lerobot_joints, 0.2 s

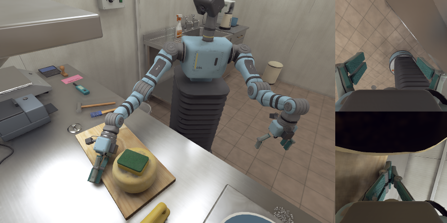R joints 54 32 36 30 -35 -104, 658 -538 31, 82 -26 -51, 49 -15 86, 0. L joints 68 0 46 0 -114 0, 551 212 45, 0 0 -100, 0 -100 0, 120. Torso joints 317. Camera 1026 -328 639, -78 10 -62, 8 100 5
{"right_j1.pos": 53.5, "right_j2.pos": 31.9, "right_j3.pos": 35.9, "right_j4.pos": 30.0, "right_j5.pos": -34.9, "right_j6.pos": -103.9, "right_grip.pos": 0, "left_j1.pos": 68.3, "left_j2.pos": 0.0, "left_j3.pos": 46.0, "left_j4.pos": 0.0, "left_j5.pos": -114.3, "left_j6.pos": 0.0, "left_grip.pos": 100, "t1.pos": 317.0}

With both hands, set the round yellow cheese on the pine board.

{"right_j1.pos": 48.2, "right_j2.pos": 32.0, "right_j3.pos": 45.3, "right_j4.pos": 27.2, "right_j5.pos": -39.0, "right_j6.pos": -97.7, "right_grip.pos": 0, "left_j1.pos": 68.2, "left_j2.pos": 0.1, "left_j3.pos": 46.1, "left_j4.pos": 0.1, "left_j5.pos": -114.4, "left_j6.pos": -0.1, "left_grip.pos": 100, "t1.pos": 316.8}
